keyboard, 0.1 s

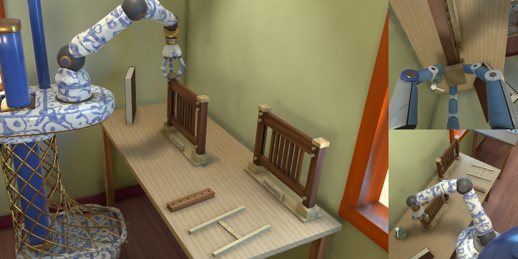R -82 625 1892, 4 100 2, -95 3 30, 44, tips 0 -31 146, 26 15 146, -25 14 146. Base. Camera 1635, 2 44 90, 100 -4 0

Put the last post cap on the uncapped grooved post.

> x14 thumb 0 -8 3 index 9 7 4 middle -10 7 5
